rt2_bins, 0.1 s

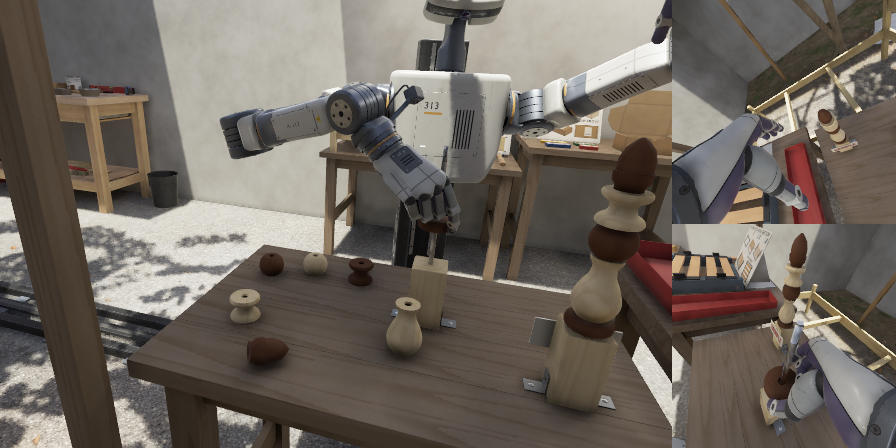R 546 -78 911, -26 37 -89, 82 57 0, 34, tips 15 13 125, 15 79 125, 6 45 63, -10 43 56, -22 42 51. L 588 195 1196, 0 0 -100, -100 0 0, 96, tips 15 12 123, 21 -106 124, 4 -106 125, -13 -107 122, -28 -104 102. Base. Camera 1185 -204 1131, -93 -6 -35, -8 100 4

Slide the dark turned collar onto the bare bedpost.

0 128 128 115 128 128 128 205 128 128 128 128 128 128 128 128 128 128 128 128 128 128 128 128 128 128 128 128 128 0 128 128 128 128 128 128 128 128 128 128 128 128 128 128 128 128 128 128
